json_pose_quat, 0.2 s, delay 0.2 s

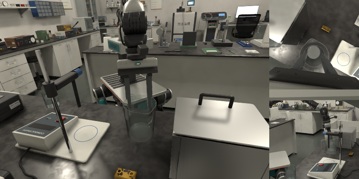R 651 -287 131, 19 -8 -98, -42 -91 0, 58. Camera 1054 -517 433, -79 42 -45, 49 87 -5
{"arm": {"position": [0.651, -0.287, 0.131], "rotation": [0.020, 0.972, -0.212, 0.102], "gripper": 0.058}}

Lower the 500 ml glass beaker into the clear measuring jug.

{"arm": {"position": [0.651, -0.287, 0.115], "gripper": 0.064}}
